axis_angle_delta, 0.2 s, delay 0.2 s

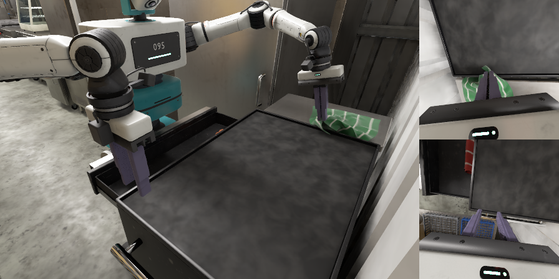R 439 -348 1052, 1 4 -100, 100 -1 1, 44. L 643 279 1024, 28 1 -96, -96 0 -28, 3. Base. Camera 780 -538 1382, -52 67 -53, 79 61 0

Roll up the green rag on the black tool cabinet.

left position: -2.1 -5.9 -0.2; rotation: -0.12 0.98 -0.14 2.8; gripper: 0.3
